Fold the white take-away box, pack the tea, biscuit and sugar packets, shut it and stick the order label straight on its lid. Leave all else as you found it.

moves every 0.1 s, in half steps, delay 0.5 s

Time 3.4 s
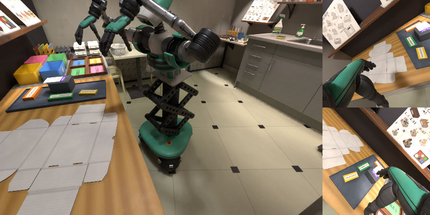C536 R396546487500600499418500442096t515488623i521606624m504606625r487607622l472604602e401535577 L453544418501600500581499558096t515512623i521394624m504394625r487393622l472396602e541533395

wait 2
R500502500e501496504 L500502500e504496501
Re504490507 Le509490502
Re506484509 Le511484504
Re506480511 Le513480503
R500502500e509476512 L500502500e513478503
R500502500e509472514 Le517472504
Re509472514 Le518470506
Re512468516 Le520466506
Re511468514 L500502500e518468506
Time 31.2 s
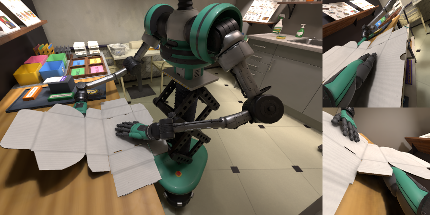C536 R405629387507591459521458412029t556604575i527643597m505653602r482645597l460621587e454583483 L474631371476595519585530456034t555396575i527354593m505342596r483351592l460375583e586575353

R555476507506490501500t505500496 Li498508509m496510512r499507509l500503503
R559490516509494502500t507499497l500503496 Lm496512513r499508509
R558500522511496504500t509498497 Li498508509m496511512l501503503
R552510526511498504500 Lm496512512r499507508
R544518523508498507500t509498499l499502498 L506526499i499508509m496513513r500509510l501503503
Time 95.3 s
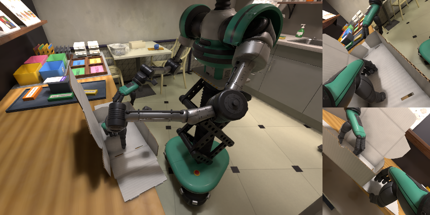C536 R454610408477596482425471441036t516527623i520575625m504581625r487583622l473586609e520592505 L460615357498600500548501412067t515494624i521412625m504413625r487412622l473410609e551567344

R512496471510512488500t501506500i500497500r500495500l500495500e474474465 Li500501500m500502501
R511500477503508495500t501519496i499490498m500496499e486486481
R510502481t503531491i500484497m500493498
R509502486t504534488i500482496m500492498
R507502486500500500500t504523492i500486497 Lt504492501
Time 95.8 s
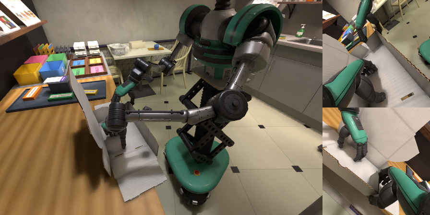C536 R456605400494600496416493447046t515517624i521579625m504577625r487578622l473580609e508585490 L460615357498600500548501412067t515494624i521412625m504413625r487412622l473410609e551568344

R507500484500500500500t505524491i499483495m500492499r500494500l500494500 Li499501500
R507500484t506522492i499485496m500492499r500492500l500493500
R509502484t507522491i500484495m500493499r500492500l500493500 Li500502500
R510502488t505516493i500485495m500494499r500494500l500494500
R512502487t506516493i500482494m500494499r500495500l500495500 Lt504491500m500501502
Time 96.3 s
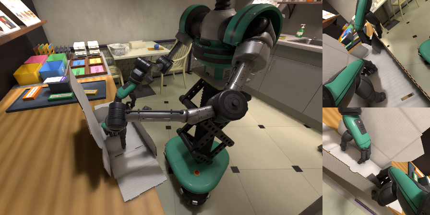C536 R461604395500600500412500452020t514534621i521568624m504570623r487573622l473575609e504582485 L460615357498600500549501413067t515495624i521412625m504413625r487412622l473410609e551568344

R513502485t506518492l500496500 Lm500500502
R515504485t507519491i500482493m501494498r500497500l500497500
Rt507519492i500483494r500497500l500497500 Li499501501m500499502
Rt506516494i501486496m501495499 Lt504489500
Rt506513495i501487496m500496499 Lt505489500
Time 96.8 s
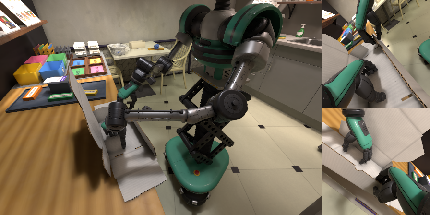C536 R463604394500600501412500453002t513544619i520562623m504561622r487564622l472567609e505582484 L460615357499600500548500413067t515495625i521412625m504414625r487412622l473410609e551567344

Rt505509497i500492498m500497499 Lt505488500m499498501
R501508485t501503499i499497499m500499499
R496506489t500501499i499500499m500500499
R490506492t500501499i500500499m500501499r500501500l500501500
R485504497m501500500 Lt506489500i498502499
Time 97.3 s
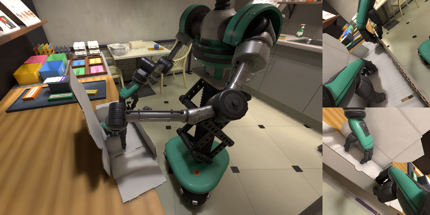C536 R464604394499600500411500454002t513543621i519561624m504559623r487559622l472561609e506583484 L460615357498600500548501412067t514496624i522413626m505414625r487412622l473410609e551568344

R484504499t501502499i500501500m500501500r500502500l500502500
R482504504t501499499i500503500m500503500r500504500l500504500
R481502506500498500500t501487501i500511501m500510501r500509500l499512500 Lt506489501
R479502508t501489502i501505501m500505502r500507500l500507500
R479504508500496500500t502483502i501508501m500508502r500510500l500509500 L504538499i501501501m498500502
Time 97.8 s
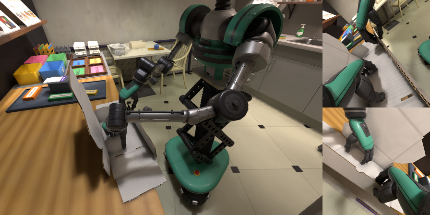C536 R464604393500600500412500453005t511540621i519562624m504560623r487559622l472561609e506583483 L460615357498600501548501412067t514494624i521412626m504412625r487412622l473410609e551568344

R480504510t502487501i501503500r500505500l501503500
R479504515500494500500t502483500i500509500m499509500r500509500l500508500e487494523 Lm498500502
R479506519497492505500t500497500i500503500m500503500r500503500l500503500e486494538 Lt506489500
R478514529489488517500t499497500i500507500m500507500r500507500l500507500e500506566 Li501500500
R478522541483484524500
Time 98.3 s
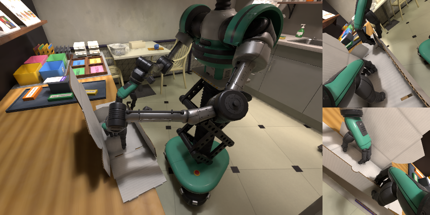C536 R461604395500600500412500452024t514530623i520570625m505567624r487567622l472571609e505582485 L460615357499600500548500412066t515494624i520413625m505412625r487412622l473410609e551567344

R480528551481484527500t500496500i500507500m500507500r500507500l501506500 Li502500500
R480528551482486522500i500503500l500504500
R486518532488490513500 Li502499500
Li501499500
R495504497
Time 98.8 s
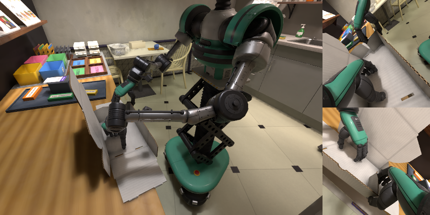C536 R456605400494600496416493446047t515514624i520577625m504576625r487576622l472578610e503582494 L460615357498600500548501412066t515494625i520414626m504412625r487412622l473410609e551567344

Lm497500501
hold
Lt506489500
hold
R496504499 Li500499500
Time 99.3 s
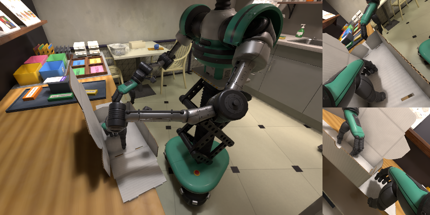C536 R453609409479596483425473440057t515511624i521583625m504582625r487583622l472585610e508584512 L460615357498600500548501412066t515494624i521413625m504413625r487412622l473410609e551567344

hold
Lm499500502
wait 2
R470504492498498480500t500504500i500499500r500498500l500498500
R442504486493496459500t500509500i500496500m500498500r500496500l500496500
R429502482489496449500t500502500i500499500m500499500 Lm500500501
R433500482487496450500t500509500i500495500m500497500r500497500l500497499
R444500479489496457500t500500501i500498500m500498500l500500499 Li499499500
R462500475493496465500t500503500i500498500m500499500l500499500
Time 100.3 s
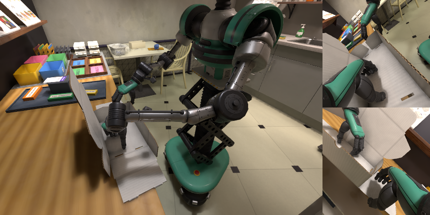C536 R453609409480597483425474440057t515511624i521583625m504582625r487583622l472585610e508584512 L460615357498600500548501412066t515494624i521413625m503412625r487412622l473410609e551567344

R487500468496498480500t500497500i500499500m500497500
R507500464
R517502464
R512504471500500500500 Lm500501502
R492504500
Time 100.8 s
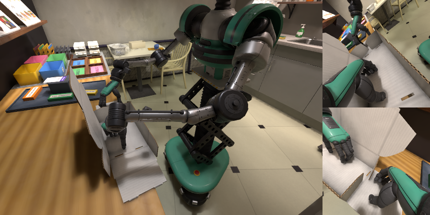C536 R439609405521594474422500437045t515518624i521578625m504580625r487579622l472581609e497577502 L460615357499600500548501412066t515494624i522413625m504412625r487412622l473410609e551567344

R465504530504502501500r500499500 Li498499500
R439500542520506506500
R425496534535508511500l500499500
R418496528546510515500t500504500i500498500m500499500 L506534499
R418500526548512514500t500501500i500499500 L506528499
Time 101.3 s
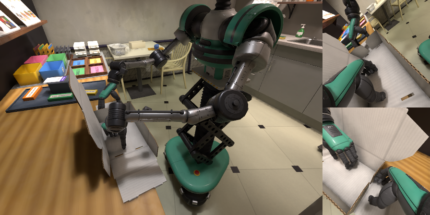C536 R442608397526593473423504437046t515516624i521577625m504577625r487578622l472580609e495575495 L460615357498600500548501412066t515494624i521413625m504412625r487412622l473410609e551567344

R430516527535510511500t500504500i500498500 L506522499i501500501
R450532525518504506500t500499500i501500500 L506518501i501501500
R475540518507502505500 L504518501t504491500i501501500m500501501
R493532508i500501500 Lt502494500
R507520505 Lt501496500
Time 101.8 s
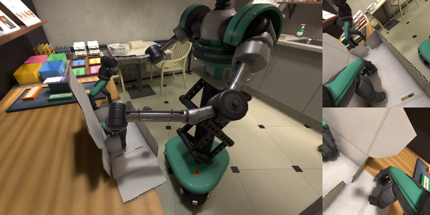C536 R425608408517598497418513444043t515518624i521576625m504577625r487578622l472579609e489568491 L460615357498600500548501412066t516494624i520412625m504412625r487412622l473410609e551567344

R516516509 Lt500497500
R521516512503502497500 Lt500499500
R524516515503506495500e503512526 Lt499500500
R524516515503508495500 Lt499501500
R524516517503508495500i501496500 Lt498501500
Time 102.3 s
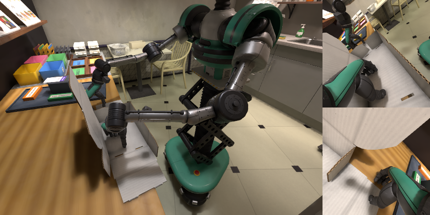C536 R416613412513599508415515449043t515518624i521575625m504576625r487578622l472579609e487562484 L460615357499600500549501413061t518488625i521413626m504412626r487412622l473410609e551567344

R524516517503508495500 Lt498502500
R522516516503510495500i500495500 Lt498502500
R519516512503508495500i500495501m499498501 Lt498503500m499500500
R514516509503506495500i500495501m499497501 Lt498503500
R508516509i500495500 Lt498504500
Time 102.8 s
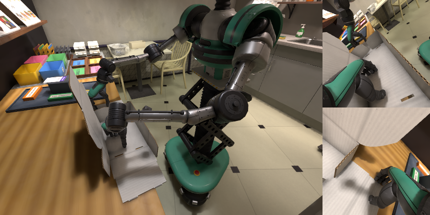C536 R421613415512599507413514452046t515518624i521579625m504578625r487578622l472579609e488565490 L460615357499600501549501413061t517489624i521413626m504413626r487412622l473410609e551568344

R505516505i500494499
R498506502m499497500 L501522496t498504500
R494492501 L501526496t498505500m498499501
R496470501i499496500m500497500 L501530496
R502454500 L501534494t498505500m498498501
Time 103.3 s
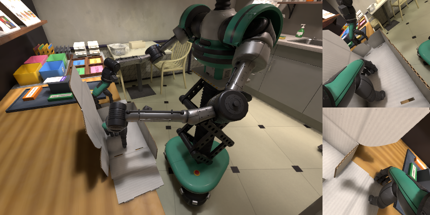C536 R425613417512599505410514458045t515518624i521578626m504578626r487578622l472579609e489568495 L461615357500600500548501413063t516491624i521413626m505414625r487412622l473410609e551568344

R504468499i499499499 Lt497505500
Ri500503499m500501499 L503534493t497505500i500498500m499497501
R495504497i500504500 Li500497500m499496501
Rm500502500 Lt497506500
Li499497500m499495501
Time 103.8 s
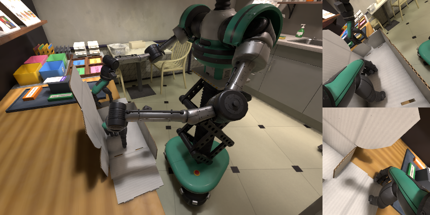C536 R425609418514599507411515458042t515518624i521573626m503576626r487578622l472579609e489567494 L460615358499600501548501413063t516492624i521414625m504415625r487412622l473410609e551568344

hold
R497504495 Lt496507500i499496500m499495501
Lm499494501
hold
R495504495 Lt496508499
Li500496500m500493501
hold
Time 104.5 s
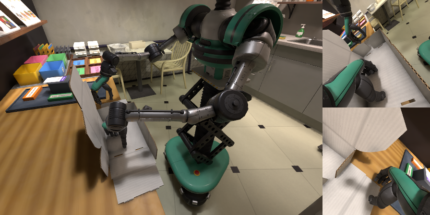C536 R426605418514599507411516458044t515518624i521576625m504576625r487578622l472579609e488566495 L460615358499600500549500413063t516492624i521414625m504414625r487412622l473410609e551568344

R509504504497488503500t500498500i500501500m500501500r500501500l500502500 Lt496509499
R534502515490468510500 Li499496499m500493501
R553502528484452514500t500497500i500503500m500503500r500502500l500503500 Lt495510499
R560502530483444514500
R560502530483444514500t500497500i500503500m500503500r500503500l500502500e532506604 Li500501501
R561502528481446514500 Lt494509500i501503501m499492502
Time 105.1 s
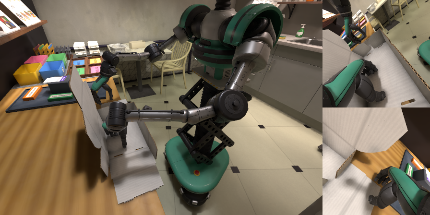C536 R426606418514599507411516458044t515518624i521576625m504576625r487578622l472579609e488566494 L460615358499600500549501413063t516492624i521413625m504414625r487412622l473410609e551568344

R561506528479448515500t500497500i500503500m500503500r500503500l500503500
R563510527474450514500 Li501504500m499491502
R567514527468452511500t500496500i500504500m500504500r500504500l501503500
R571520524461456508500l500503500
R566524523457462509500t500496500i500504500m500504500r500504500l500504500
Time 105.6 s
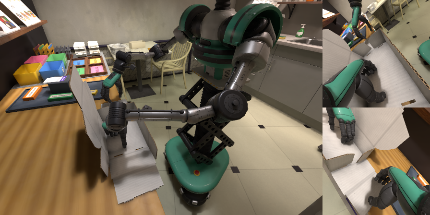C536 R439605424500600497433498425050t515514624i521579625m504580625r487580622l472582609e495571517 L460615358500600500549500413066t516493624i520410625m504414624r487412622l473410609e551568344

R559528520457468507500t500497500i500503500e566512543
R549534520455476508500t500497500i500503500m500503500r500503500l500502499e587548516 Lt493509498m499490502
R541544522451488508500t500497500i500503500m500503500r500503500l500502499e611574493
R530554524448500507500t500496500i500503500m500503500r500503500l500504499
R514560526448512507500 Li499502501
